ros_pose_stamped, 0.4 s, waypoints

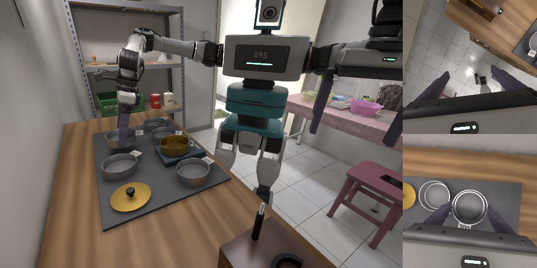R 525 -403 75, 19 -18 -97, -69 -73 0, 100. L 505 245 212, 0 0 -100, 0 -100 0, 128. Base. Camera 955 74 384, -83 -32 -46, -37 93 2
right_pose: {position: {x: 0.5253, y: -0.4029, z: 0.0745}, orientation: {x: 0.922, y: -0.366, z: 0.122, w: 0.047}}
right_gripper: {position: 0.0997}
left_pose: {position: {x: 0.5050, y: 0.2454, z: 0.2117}, orientation: {x: -1.000, y: 0.000, z: 0.000, w: 0.000}}
left_gripper: {position: 0.1280}
base: {forward: 0.0000, left: 0.0000, turn_left: 0.000}

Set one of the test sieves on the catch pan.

right_pose: {position: {x: 0.5051, y: -0.3273, z: 0.1137}, orientation: {x: 0.939, y: -0.318, z: 0.123, w: 0.039}}
right_gripper: {position: 0.0897}
left_pose: {position: {x: 0.5049, y: 0.2455, z: 0.2117}, orientation: {x: -1.000, y: 0.000, z: 0.000, w: 0.000}}
base: {forward: -0.0002, left: 0.0000, turn_left: 0.000}
